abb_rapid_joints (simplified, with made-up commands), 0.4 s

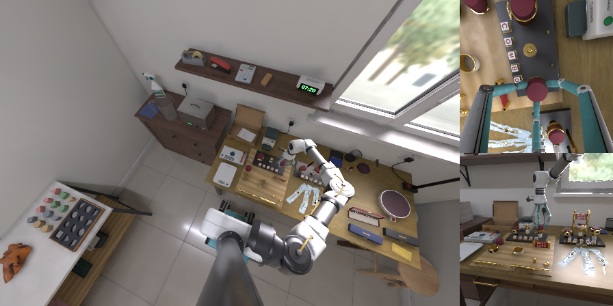R joints 74 33 -101 61 -93 66 -111, 613 -196 104, 0 0 -100, 78 -63 0, 45, tips 0 -28 199, 26 15 200, -25 15 199. Torso joints 504. Base. Camera 34 15 1257, 39 17 -91, 38 -92 -1
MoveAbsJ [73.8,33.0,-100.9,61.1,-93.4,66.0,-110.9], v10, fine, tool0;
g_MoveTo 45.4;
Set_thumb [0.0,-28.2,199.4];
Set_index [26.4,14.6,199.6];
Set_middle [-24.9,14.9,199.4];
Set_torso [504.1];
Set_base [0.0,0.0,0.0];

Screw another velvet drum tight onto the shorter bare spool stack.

MoveAbsJ [73.1,32.9,-99.5,60.9,-94.1,66.8,-53.5], v20, fine, tool0;
g_MoveTo 28.1;
Set_thumb [0.0,-12.2,195.4];
Set_index [5.4,3.6,193.6];
Set_middle [-5.9,2.9,193.4];
